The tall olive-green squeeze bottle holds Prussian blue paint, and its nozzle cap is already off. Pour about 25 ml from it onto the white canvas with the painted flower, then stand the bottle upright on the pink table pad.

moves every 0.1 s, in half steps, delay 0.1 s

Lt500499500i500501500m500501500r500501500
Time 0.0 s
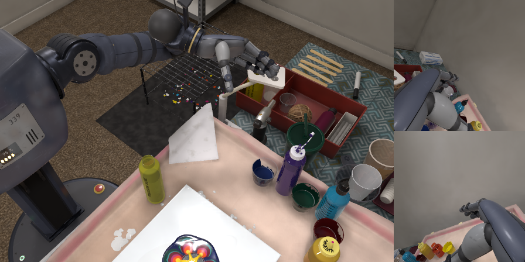C553 R454645259580530552557487419096t515488623i521606624m504606625r487607622l472604602e375706280 L529635388548531418414496449096t515512623i521394624m504394625r487393622l472396602e483678470

L503504500500502500500r500505500l500503502
L507510500497508500500t500489503i500505502m500504501
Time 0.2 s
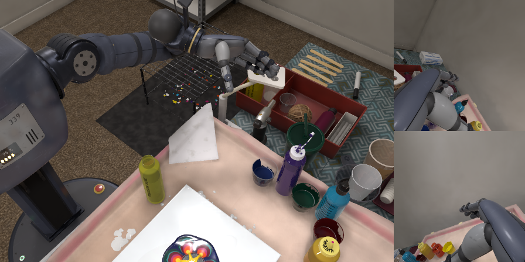C553 R454645259580530552557487419096t515488623i521606624m504606625r487607622l472604602e375706280 L530635388547531417414496449096t515511623i521396624m504394625r487395622l472396602e482679469

L511524502494516499500t500497501i500503501m500504500
L514540505494524499500
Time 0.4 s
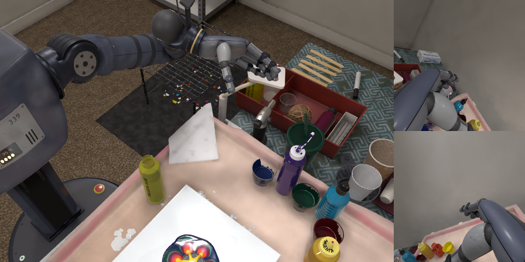C553 R454645259580530552557487419096t515488623i521606624m504606625r487607622l472604602e375706280 L530636388544529415412495453096t515507624i521397625m504396626r488398622l472398604e482681469

L507554510492528499500
L497562512490530497500
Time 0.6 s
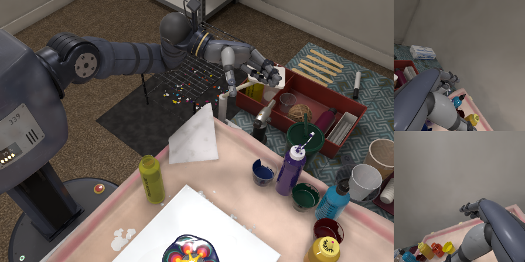C553 R454645259580530552557487419096t515488623i521606624m504606625r487607622l472604602e375706280 L531642388535527411408494462094t515507625i521399626m504398625r487398622l472399604e477691467

L484564512490532497500
L473566510489532498500
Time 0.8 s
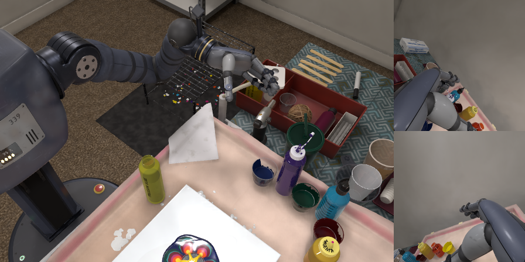C553 R454645259580530552557487419096t515488623i521606624m504606625r487607622l472604602e375706280 L530649389525524406404494473095t515508624i521399625m504398625r487398622l472399604e469701464

L461566508489532498500
L451566503490532497500
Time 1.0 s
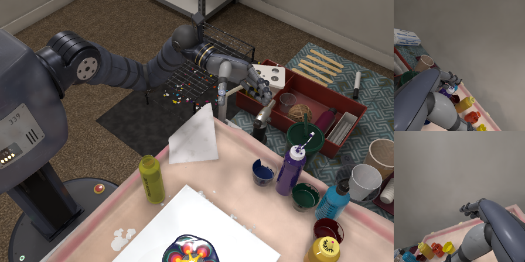C553 R454645259580530552557487419096t515488623i521606624m504606625r487607622l472604602e375706280 L525657390510518402401494488095t515508624i521399625m504398625r487398622l472399604e454712462

L443564499492532499500
L438562496492532499500
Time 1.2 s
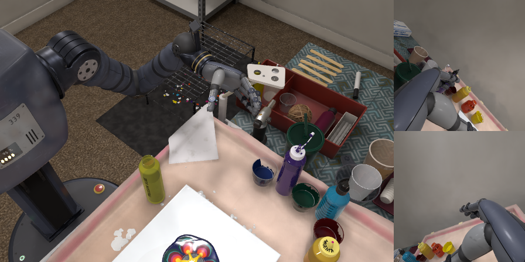C553 R454645259580530552557487419096t515488623i521606624m504606625r487607622l472604602e375706280 L520663391502516401400494497095t515508624i521399625m504398625r487398622l472399604e449714462

L431560490490532497500
L426558489490532497500
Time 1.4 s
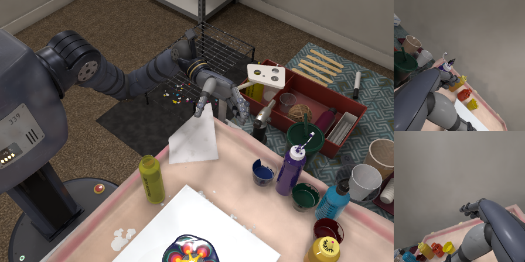C553 R454645259580530552557487419096t515488623i521606624m504606625r487607622l472604602e375706280 L512669390490512401401495510095t515508624i521399625m504398625r487398622l472399604e440717461

L425558488492532499500
L426562487492530499500
